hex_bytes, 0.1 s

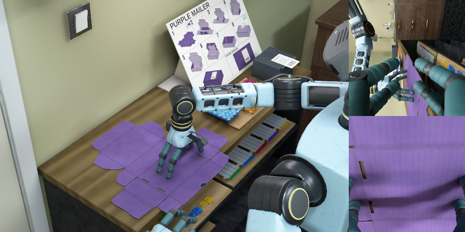R 25 1070 1187, 0 100 0, -64 0 -77, 112, tips 18 -76 125, 19 76 125, -19 76 125, -19 -75 125. L 35 1018 895, 61 18 77, -11 98 -14, 20, tips 19 18 131, 19 -18 131, -19 -18 131, -19 18 131. Base. Camera 1879, 0 61 80, 100 -1 0

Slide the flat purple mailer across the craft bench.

80080080080080080000080B7EE7FE80080080080080D8058007ED7FA800800800800800800D16800800800800800800800800800800800800800800800
